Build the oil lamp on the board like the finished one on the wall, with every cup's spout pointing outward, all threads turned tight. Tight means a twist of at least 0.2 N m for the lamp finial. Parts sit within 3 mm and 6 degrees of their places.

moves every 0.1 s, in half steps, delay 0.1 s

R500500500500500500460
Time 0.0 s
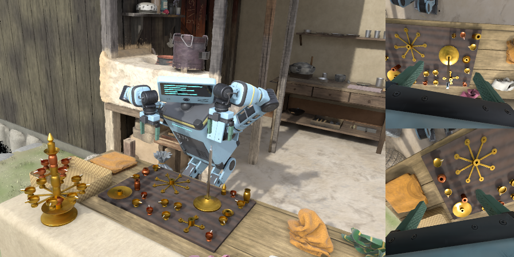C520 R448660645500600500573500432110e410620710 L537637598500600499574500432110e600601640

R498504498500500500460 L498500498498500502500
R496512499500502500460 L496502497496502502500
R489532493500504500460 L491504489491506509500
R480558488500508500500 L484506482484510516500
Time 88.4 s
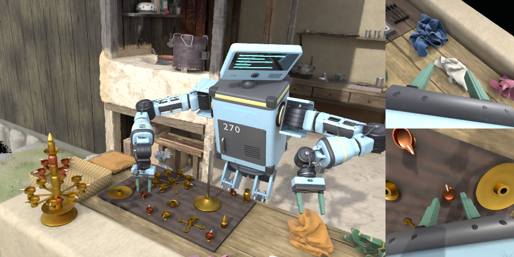C520 R447711592500600500400500506046e441629664 L616666490500568426400500500068e689611546

R500508500
R500514500500502500500
R502526500
R502534498
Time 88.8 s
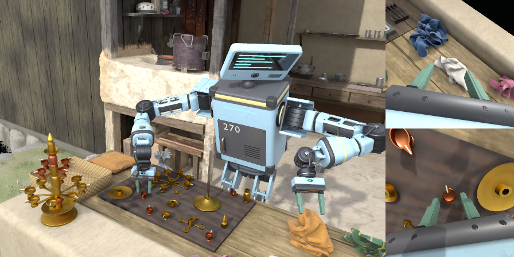C520 R447713592499600500400500507046e441630663 L616666490500568426400500500068e689611546

R500528500
R498514500
hold
hold
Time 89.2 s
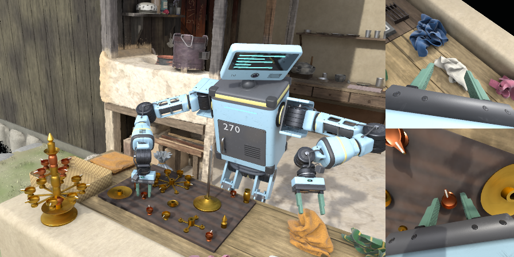C520 R447718592500600500400500507046e442632662 L616666490500568426400500500068e689611546

R502500500500500500460
R500500500500500500460
R500500500500500500460
hold
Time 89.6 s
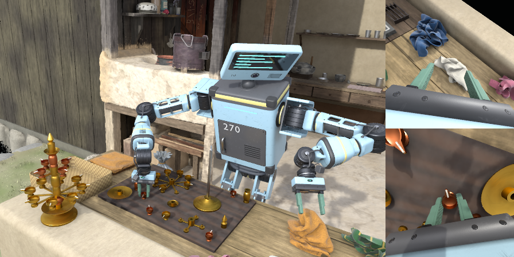C520 R447718592500600500400500507029e442632662 L616666490500568426400500500068e689611546

R500498498
R503490496
R509482491500502500500
R527472473502506500500
R546466450502508500500e506490451
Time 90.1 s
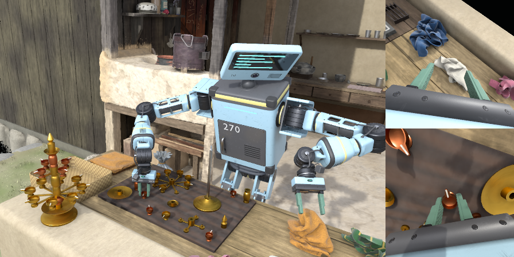C520 R448717591500600500400500508029e442632662 L616666490500568426400500500068e689611546

R560466432500512500500
R569472425500514500500
R573474422500514500500
R573474421500512500500
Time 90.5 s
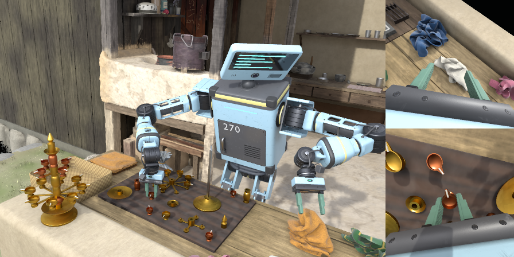C520 R460710577500600500401500516029e444631648 L616666490500568426400500500068e689611545

R571480421500512500500
R573490421498514500500e546502416
R573502421498514500500
R573512421500514500500
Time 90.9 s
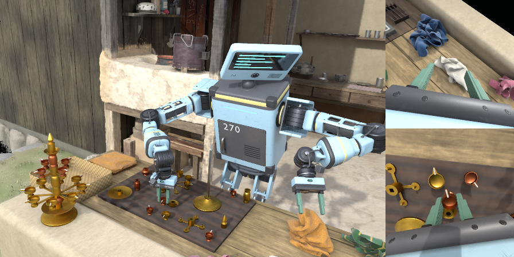C520 R476706559500600500404500526029e453632630 L616666490500568426400500500068e689611545

R573520422500514500500
R573518422498514500500
R569520425498512500500 L500500500
R560522434498510500500
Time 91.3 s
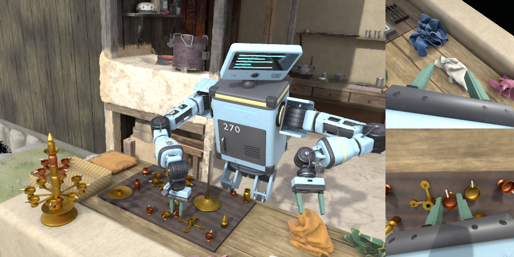C520 R492709542500600501407500537029e469636612 L616666490500568426400500500068e689611545

R539518457498508502500
R518514480
R505508493
hold
